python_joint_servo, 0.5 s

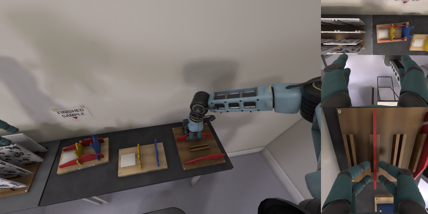R joints 94 49 -122 105 -95 61 56, 442 -219 51, 0 0 -100, -100 0 0, 17, tips 19 -16 131, 19 16 131, -19 17 131, -19 -16 131. L joints 149 88 -129 110 -81 108 -67, 381 423 316, 0 0 -100, 0 -100 0, 112, tips 19 66 131, 19 -66 131, -19 -66 131, -19 66 131. Torso joints 721. Base. Head -10 48. Camera 131 -13 631, 66 -12 -74, -17 -99 0
right.servo_j([1.642, 0.850, -2.128, 1.824, -1.652, 1.071, 0.980])
right.gripper.move(0.017)
right.move_thumb(0.019, -0.016, 0.131)
right.move_index(0.019, 0.016, 0.131)
right.move_middle(-0.019, 0.017, 0.131)
right.move_ring(-0.019, -0.016, 0.131)
left.servo_j([2.596, 1.532, -2.250, 1.920, -1.415, 1.882, -1.171])
left.gripper.move(0.112)
left.move_thumb(0.019, 0.066, 0.131)
left.move_index(0.019, -0.066, 0.131)
left.move_middle(-0.019, -0.066, 0.131)
left.move_ring(-0.019, 0.066, 0.131)
torso.move(0.721)
base.move(0.000, 0.000, 0.000)
head.move(-0.173, 0.836)

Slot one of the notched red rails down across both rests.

right.servo_j([1.636, 0.849, -2.130, 1.827, -1.662, 1.064, 0.985])
right.gripper.move(0.007)
right.move_thumb(0.019, -0.011, 0.131)
right.move_index(0.019, 0.011, 0.131)
right.move_middle(-0.019, 0.012, 0.131)
right.move_ring(-0.019, -0.012, 0.131)
